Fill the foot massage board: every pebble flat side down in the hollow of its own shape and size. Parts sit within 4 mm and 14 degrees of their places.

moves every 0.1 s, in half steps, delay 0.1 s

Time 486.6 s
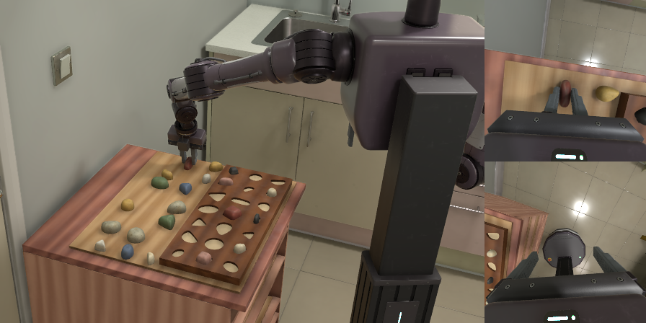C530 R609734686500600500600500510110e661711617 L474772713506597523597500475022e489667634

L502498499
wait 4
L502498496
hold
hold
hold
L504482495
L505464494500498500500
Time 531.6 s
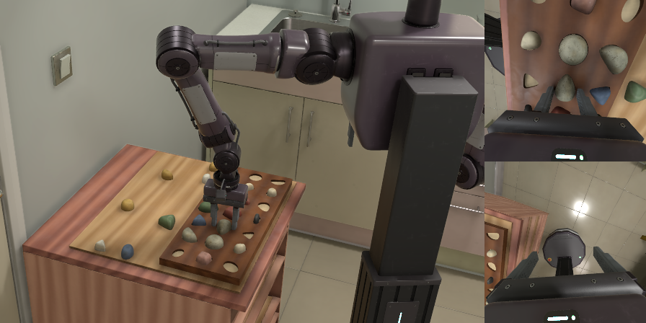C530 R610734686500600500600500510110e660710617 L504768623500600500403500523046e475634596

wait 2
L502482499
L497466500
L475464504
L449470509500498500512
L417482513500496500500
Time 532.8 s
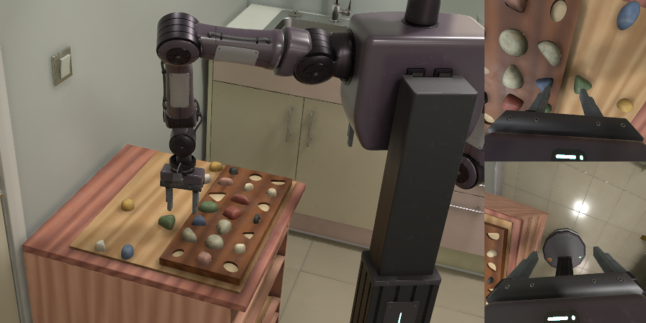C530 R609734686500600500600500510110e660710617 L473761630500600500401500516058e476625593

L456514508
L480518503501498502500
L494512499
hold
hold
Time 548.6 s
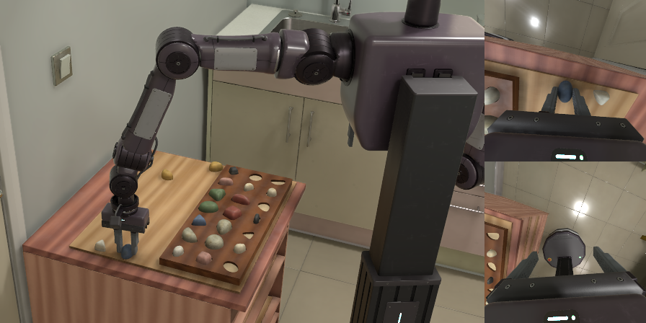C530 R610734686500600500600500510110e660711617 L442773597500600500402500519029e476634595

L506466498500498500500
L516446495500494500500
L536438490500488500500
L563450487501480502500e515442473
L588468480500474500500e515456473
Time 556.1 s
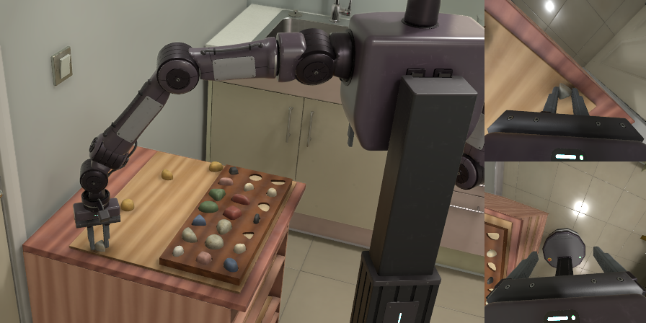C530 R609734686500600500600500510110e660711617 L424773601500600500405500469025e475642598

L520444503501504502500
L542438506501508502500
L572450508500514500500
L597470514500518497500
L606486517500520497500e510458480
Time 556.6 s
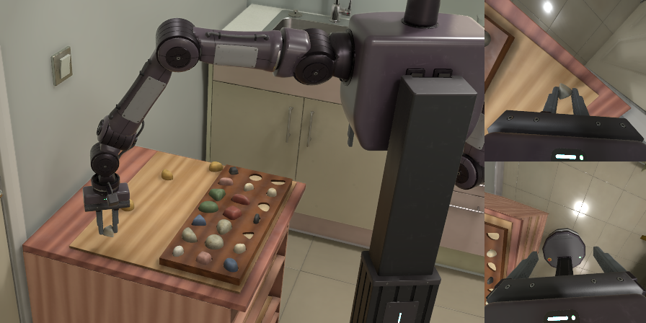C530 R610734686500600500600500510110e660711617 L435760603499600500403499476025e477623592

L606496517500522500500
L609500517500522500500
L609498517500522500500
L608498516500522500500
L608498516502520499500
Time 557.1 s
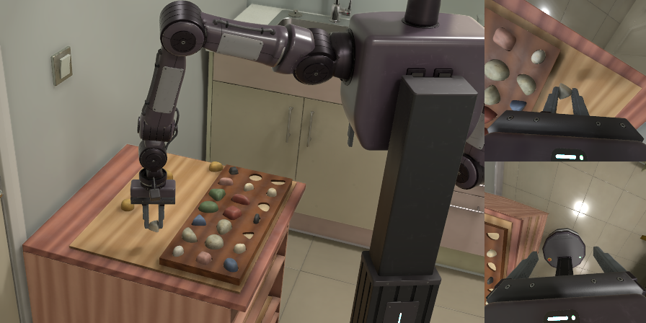C530 R609734686500600500600500510110e660710617 L461759607499600500400499495025e479617590

L608498516502520499500
L608498516500522500500
L609500517500522500500
L609500517500522500500
L609498517499522498500
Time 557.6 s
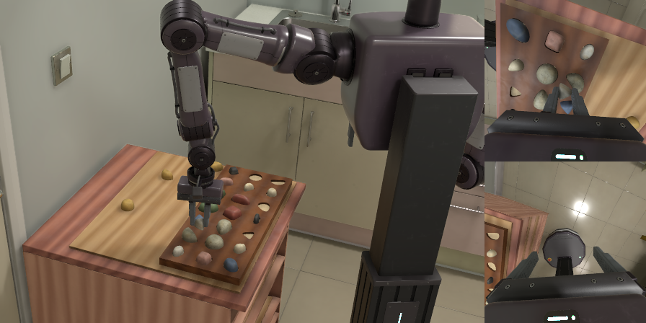C530 R610734686500600500600500510110e660710617 L491759612499600500401499515025e478618591

L605498515499520498500
L593502512500518500500
L576506510502516499500
L550510507502512499500
L527514502500508500500
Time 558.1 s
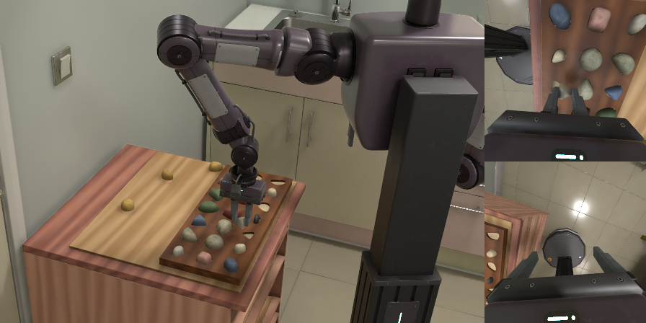C530 R610734686500600500600500510110e660710617 L517760616500600500406500533025e476628594

L510510500
L504502499500502500500
hold
hold
L502512499
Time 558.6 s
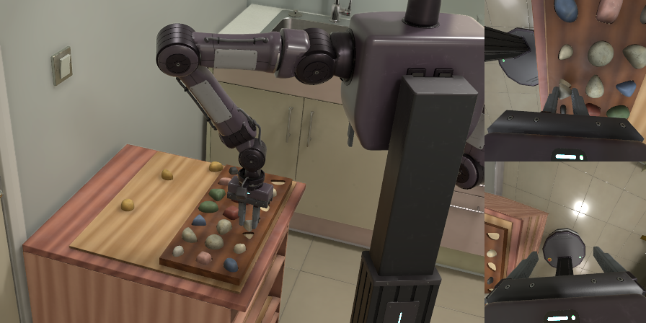C530 R609734686500600500600500510110e660710617 L520762616500600500407500537025e475632596

L502524499
L502524499
L500520497
L503516498
L503510498501500502510
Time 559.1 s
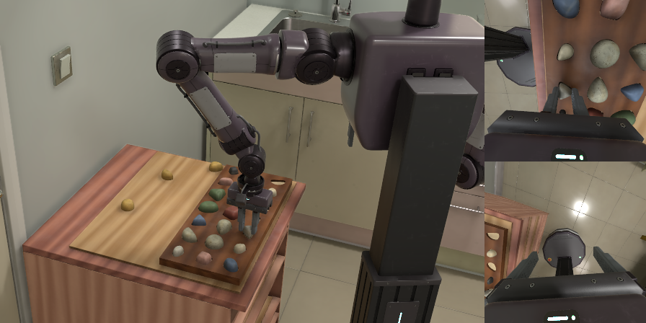C530 R609734686500600500600500510110e660710617 L520767616500600500407500537025e475637597

L502504499501500502507
hold
hold
hold
hold
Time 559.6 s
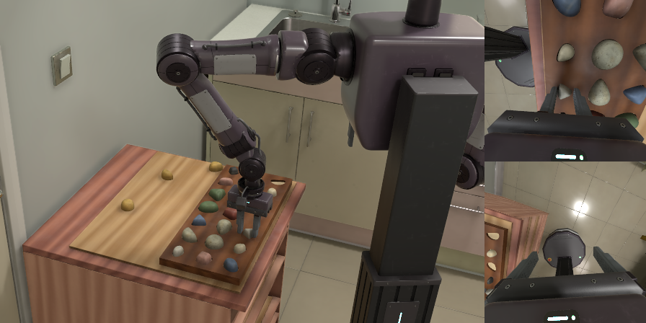C530 R609734686500600500600500510110e660710617 L520769616500600500407500537032e475639597

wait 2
L502480499
L496464501
L470464510
L443472521500500500519
L419484529
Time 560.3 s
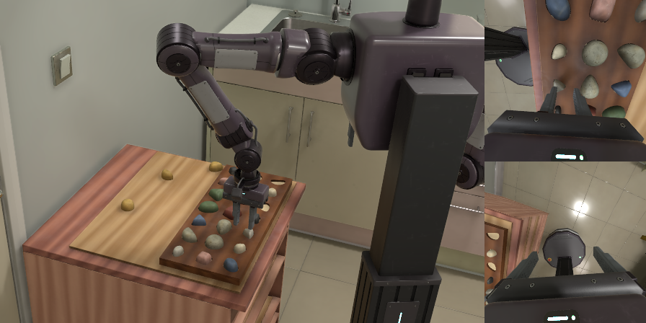C530 R610734686500600500600500510110e660710617 L513762619500600500407500537032e476630595

L404494536
L398500538
L396500539500498500500
L398498538
L398498538
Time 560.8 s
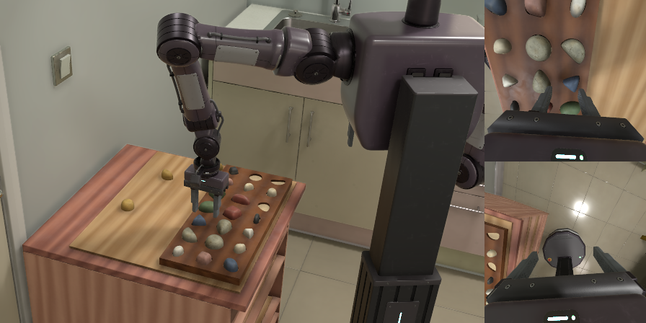C530 R609734686500600500600500510110e660710617 L485761630500600500407500536051e476626594

L398498538
L398498538
L400498537
L398498538
L398498538
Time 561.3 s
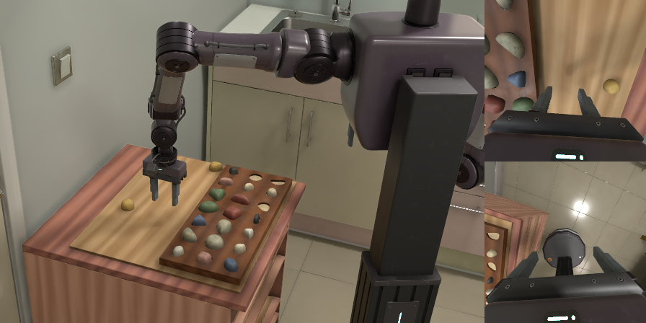C530 R609734686500600500600500510110e660710617 L457761641500600500407500536051e475633597

L400498537
L413502531501498502500
L431508525
L458514514
L482518503
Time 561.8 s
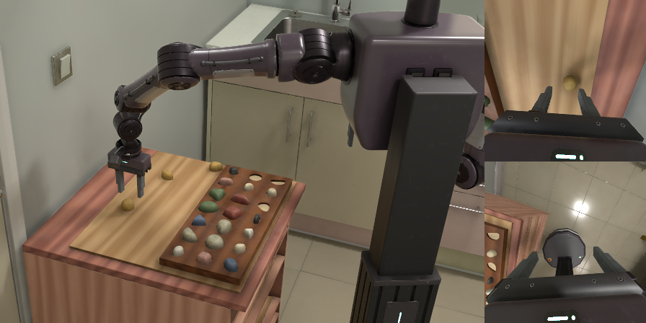C530 R609734686500600500600500510110e661710617 L436763650501600501407500536051e476647605

L494510499
hold
hold
L503498498
L503500498
L503512498
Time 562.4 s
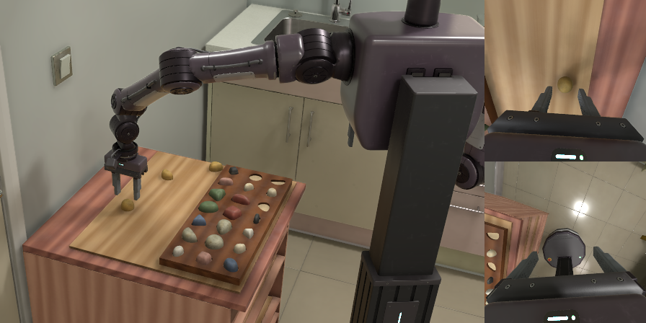C530 R610734686500600500600500510110e661710617 L435765650500600501407500535051e476649606

L503524498
L503528498
L502524499e504518522
L502516499e503514518
L503506500500500500480
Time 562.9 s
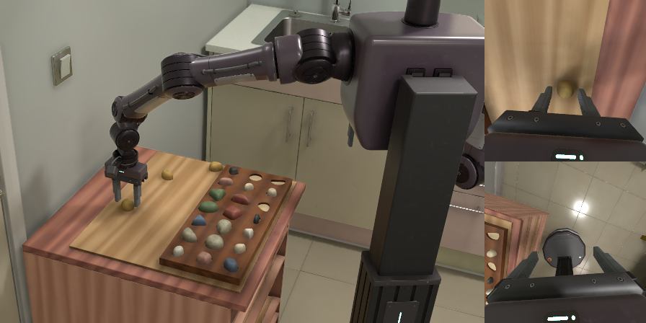C530 R609734686500600500600500510110e661711617 L435771649500600500407500536051e477653609

L504504495
hold
L502500499
hold
hold
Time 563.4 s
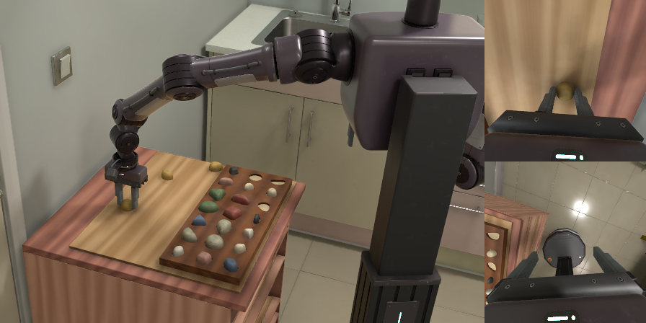C530 R610734686500600500600500510110e661711617 L435773650500600500407500536035e478655611

hold
L504498499500500500495
hold
L503498498
hold
L503496498
L503482498
L504462499
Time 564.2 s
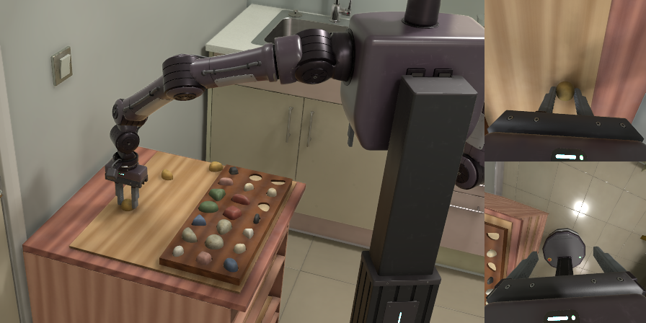C530 R609734686500600500600500510110e660711617 L435772650500600500407500536035e477654610

L519444505500504500500
L541436514500510500500
L569450528500514500500
L591470536500520500500
L601486543500522500500
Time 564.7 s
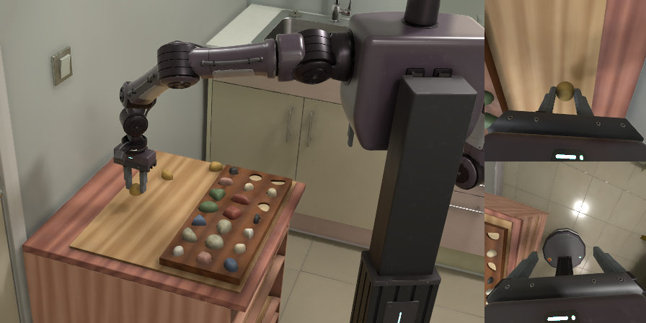C530 R610734685500600500600500510110e661711617 L446760654500600500410500543035e475643603

L602494545500524500500
L604500544500524500500
L601498543500524500500
L603498542500524500500
L603498542500524500500
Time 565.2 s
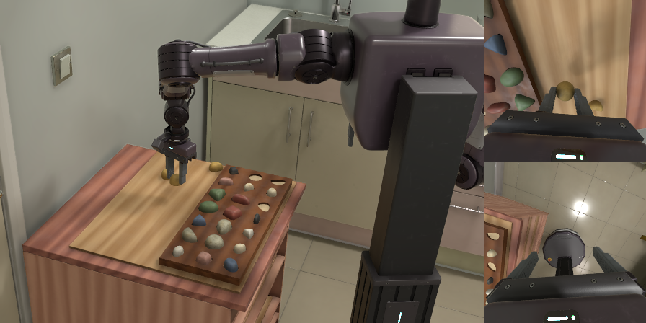C530 R609734686500600500600500510110e660711617 L471759666500600500421500561035e476645606

L604498544502524499500
L602496545502524499500
L601498543500524500500e515536552
L601498543500524500500e519538558
L601498543500524500500
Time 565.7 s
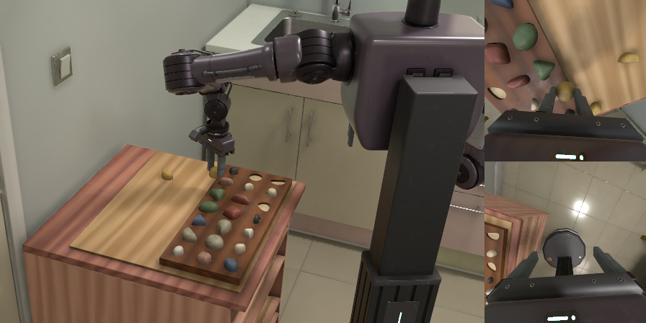C530 R609734686500600500600500510110e661711617 L502759679500600500439500579035e479656619

L600498542500524500500
L589500537500522500500
L572504528500520500500
L546510518500514500500
L524514509500508500500
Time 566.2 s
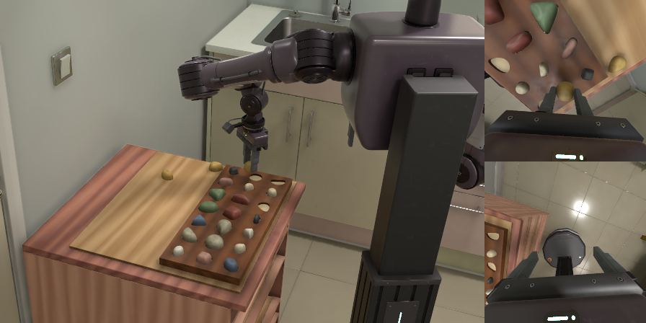C530 R610734686500600500600500510110e661711617 L525760689500600500456500590035e487666632

L510508503500504500500
L504502499
hold
hold
L503510498
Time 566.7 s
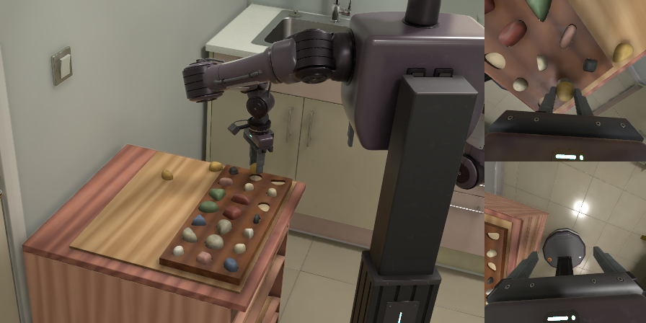C530 R609734686500600500600500510110e661711617 L527762690500600500459500591035e488667633

L503522498
L500524497
L500520497
L503514498
L504508499501500502510
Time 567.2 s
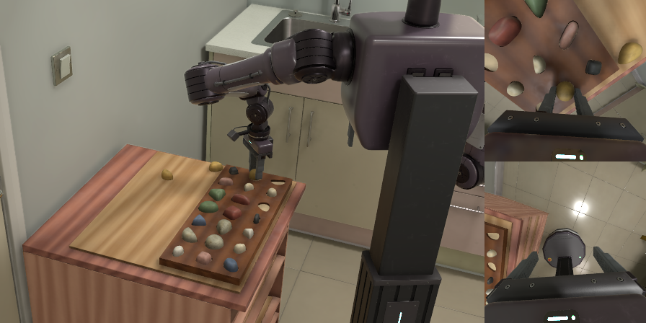C530 R609734686500600500600500510110e661711617 L527767690500600500459500591035e489669633

L502504499501500502508
hold
hold
hold
hold
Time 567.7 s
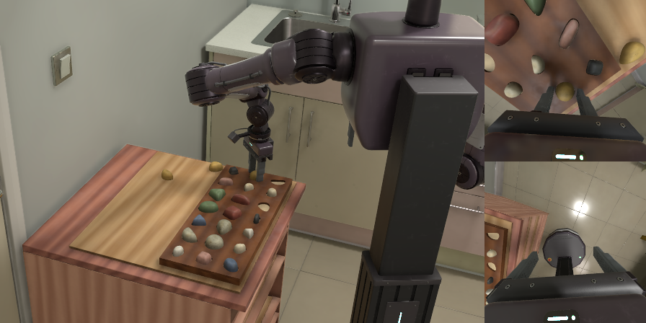C530 R610734686500600500600500510110e661711617 L527768690500600500459500591044e490669633

hold
hold
L502480499
L499462498500502500500
L484458509500506500500
L463464521500510500500
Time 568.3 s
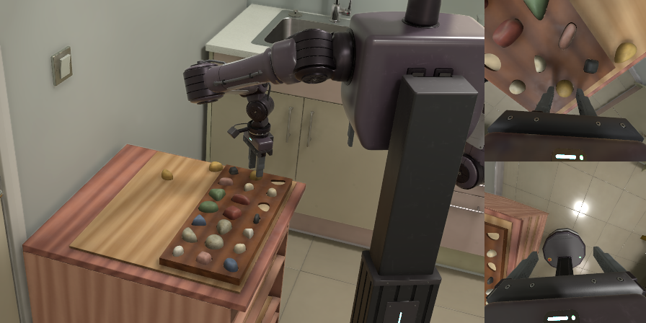C530 R610734686500600500600500510110e661711617 L525762691500600500461500592043e488667633

L436478534500518500500
L414492546500524500500
L406498552500528500500
L409500549500528500500
L423504541500526500500
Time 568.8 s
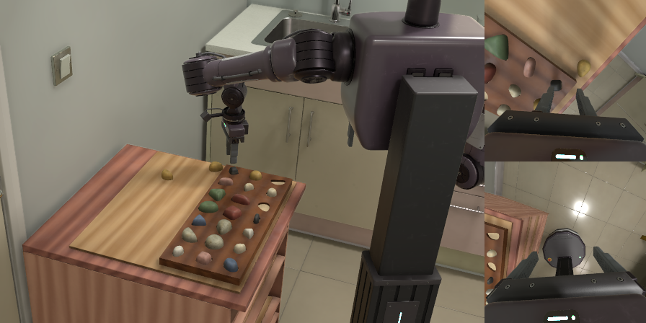C530 R609734686500600500600500510110e661711617 L505760702500600500479500598043e488663635

L442510532501524502500
L469520516501518502500
L492524503501512502500
L502514499
hold
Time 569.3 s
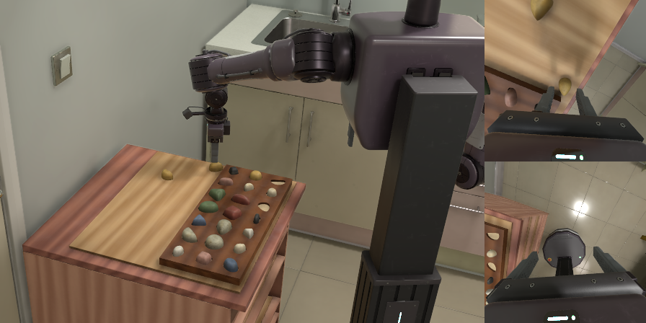C530 R610734686500600500600500510110e661711617 L494765708500600500496500600043e491664641

hold
L503512498
L503526498
L504528495
L500522497
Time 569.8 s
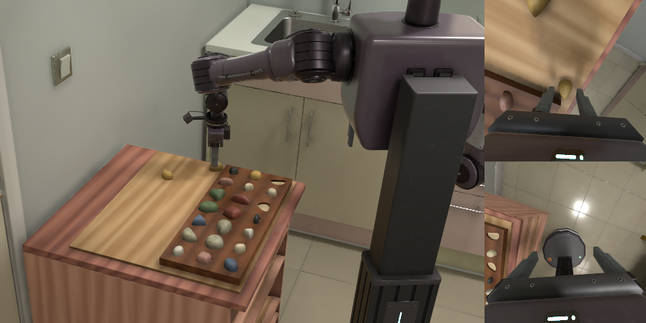C530 R610734686500600500600500510110e661711617 L494769708500600500496500600043e493666642

L502514499
L503508498500500500481
L503504498
L502502499
L502500499
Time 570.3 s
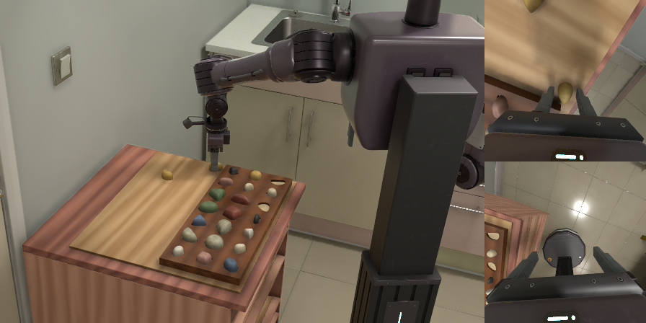C530 R609734686500600500600500510110e661711617 L494773708500600500496500600043e494667643

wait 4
L503498498500500500495
hold
hold
L503482498
L504464495501502502500
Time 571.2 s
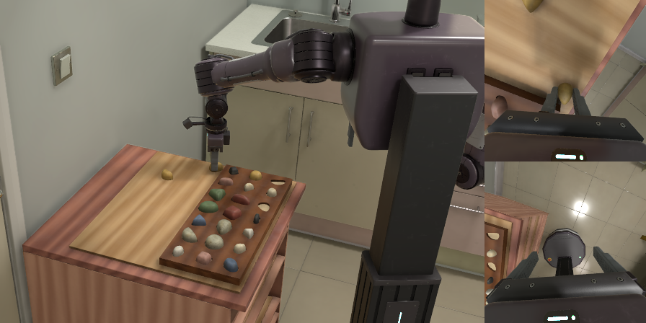C530 R610734686500600500600500510110e661711617 L494773708500600500496500600029e495668643

L509446486501510502500
L521440469500522500500
L537450446500534500500e464466460
L550466427500546500500
L557482416499552498500
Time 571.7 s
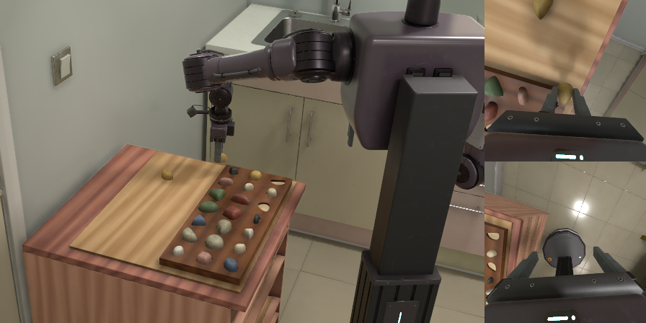C530 R609734686500600500600500510110e661711617 L499761702499600501512500599029e486661635

L558494415499556498500
L560500417500556500500
L560500417500556500500
L558498415500556500500
L558498415500556500500
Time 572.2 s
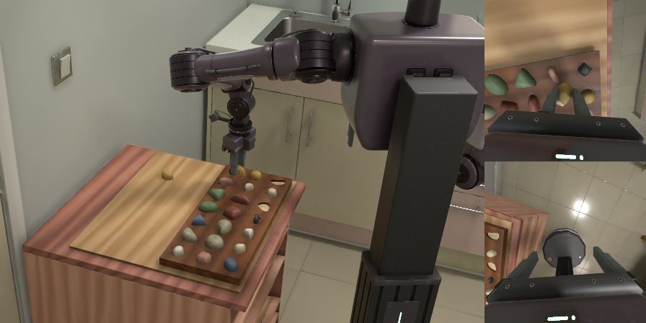C530 R609734686500600500600500510110e660711617 L514759679500600501560500580029e480656622

L558498415499556498500
L558500418499554498500
L549502429500550500500
L539506442500544500500
L526510462500534500500
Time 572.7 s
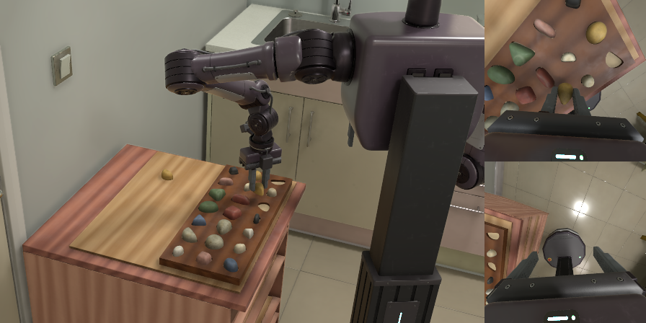C530 R610734686500600500600500510110e660711617 L528759657500600500592500539029e478654615

L516514478500522500500
L508508491500510500500
hold
hold
L502512499
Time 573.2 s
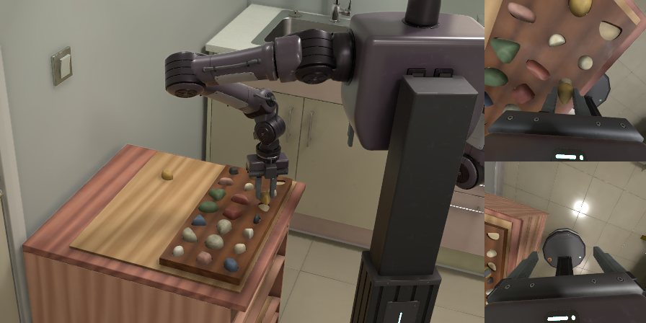C530 R609734686500600500600500510110e660711617 L532762651500600500598500521029e478655614

L500524500
L502526499
L502520499
L502514499
L502510499500498500510
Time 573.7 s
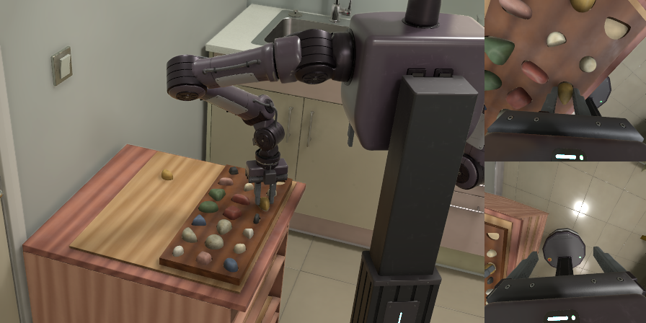C530 R609734686500600500600500510110e660711617 L532767651500600500598500522029e479657615

L502504499500498500508
hold
hold
hold
hold
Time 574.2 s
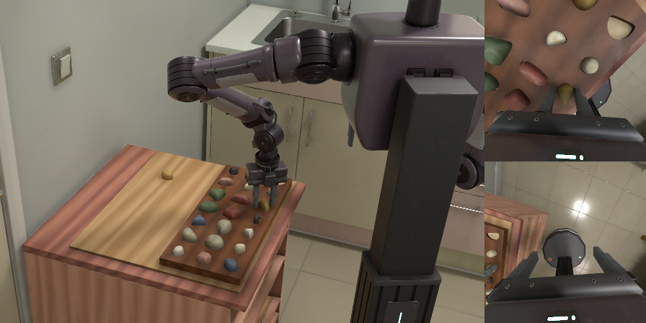C530 R610734686500600500600500510110e660711617 L532768651500600500597500522037e479658616

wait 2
L503482498
L500464500
L483460508501496502500
L463464518501492502500
L436478534500488500500
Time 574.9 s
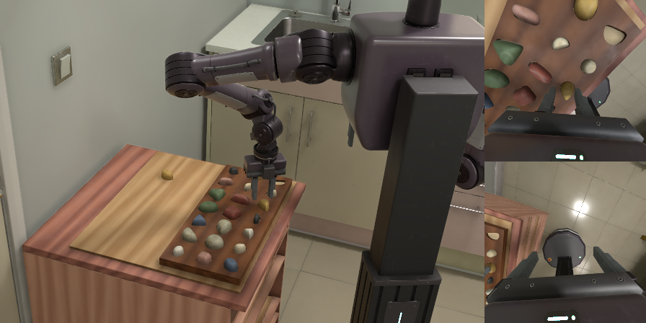C530 R610734686500600500600500510110e660711617 L528761653500600501597500525037e478653613

L414492546500482500500
L406498549500480500500
L406498552500480500500
L405498550500478500500
L408496551500478500500
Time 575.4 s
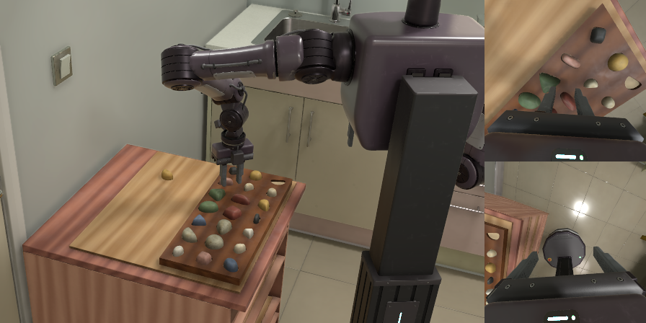C530 R609734686500600500600500510110e660711617 L503760667500600500590500543037e477649611

L408498551500478500500e503502523
L406498549501480502500
L406496552501480502500
L406498549498478501500
L408498551500478500500
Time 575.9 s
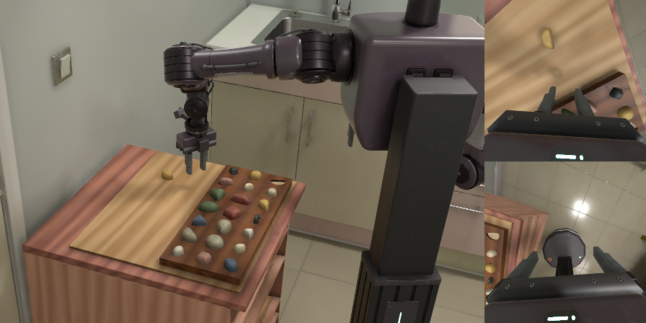C530 R609734686500600500600500510110e660711617 L479760681501600500581499559037e477650617

L411500548501478502500
L422506540501480502500
L442512529501484502500
L468518514500488503500
L491522502500492503500
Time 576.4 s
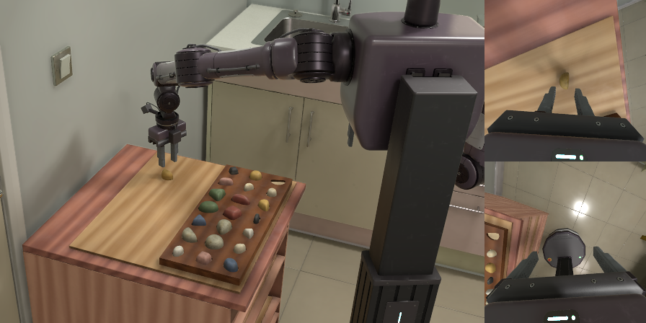C530 R609734686500600500600500510110e661711617 L458763693501600500568500573037e484658633

L500514497
hold
L503498498
hold
L503500498
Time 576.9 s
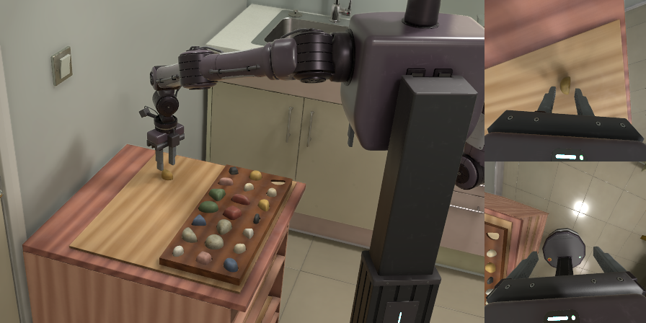C530 R610734686500600500600500510110e661711617 L458765692500600500567500574037e485659633

L503510498
L503522498
L503526498500498500500
L503522498
L503516498
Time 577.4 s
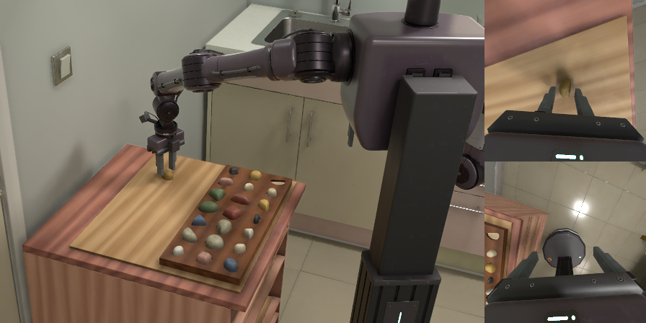C530 R609734686500600500600500510110e661711617 L458771692500600500567500575037e488662636

L503510498500500500480
L502504496
L503500498
hold
hold
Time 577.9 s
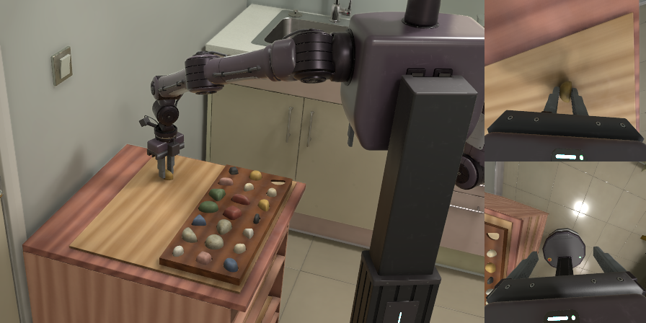C530 R609734686500600500600500510110e661711617 L458773692500600500567500575023e489663637

hold
L503498498501500502494
hold
hold
L503482498
L506462498
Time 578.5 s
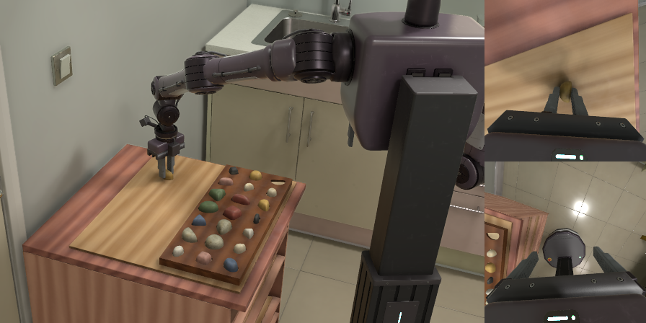C530 R610734686500600500600500510110e661711617 L458773692500600500567500575023e488663637

L519444495500496500500
L542438493500490500500
L573450490500484500500
L597468489499480498500
L610486489499478498500
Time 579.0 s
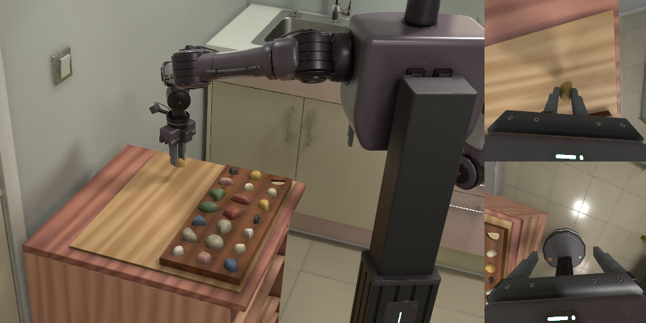C530 R610734685500600500600500510110e661711617 L472759691500600500558500582023e481656626

L611494490500476500500
L611498488500474500500
L609498487500474497500
L609498487500476497500e507510512
L610498489500476500500
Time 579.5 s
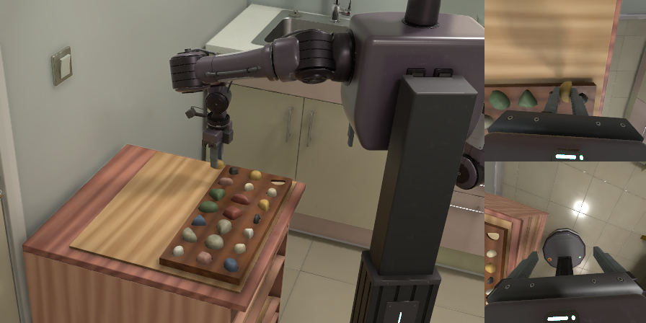C530 R609734686500600500600500510110e661711617 L502759688500600500537500593023e481657624

L611498490500474500500
L611500488500474500500
L610498489500474500500
L606498490500476500500
L593502489499478498500
